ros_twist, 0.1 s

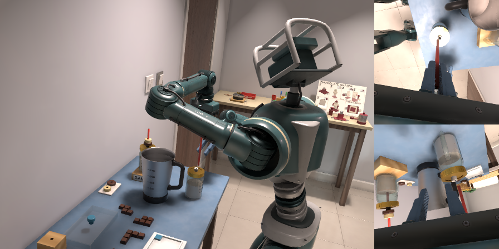R 388 -109 172, 13 76 -63, -98 19 2, 32. L 353 -16 309, -1 -10 -100, 99 -14 0, 7. Base. Camera -213 1077 745, 48 -82 -33, -84 -53 10

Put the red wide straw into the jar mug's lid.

right_twist: {linear: {x: 0.000, y: 0.000, z: 0.000}, angular: {x: 0.00, y: 0.00, z: 0.00}}
right_gripper: {position: 0.032}
left_twist: {linear: {x: 0.015, y: 0.001, z: -0.017}, angular: {x: 0.00, y: 0.00, z: 0.00}}
left_gripper: {position: 0.007}
cmd_vel: {linear: {x: 0.000, y: 0.000}, angular: {z: 0.00}}
